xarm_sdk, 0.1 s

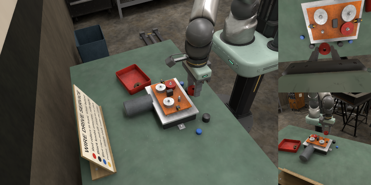R 445 305 107, 0 0 -100, -2 -100 0, 39. Camera 727 765 648, -13 -69 -71, -95 30 -12
arm.set_servo_cartesian([444.7, 304.7, 107.5, -180.0, -0.2, -1.4])
arm.set_gripper_position(303)

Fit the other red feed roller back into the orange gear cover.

arm.set_servo_cartesian([476.1, 304.8, 122.9, -180.0, -0.2, -3.1])
arm.set_gripper_position(0)
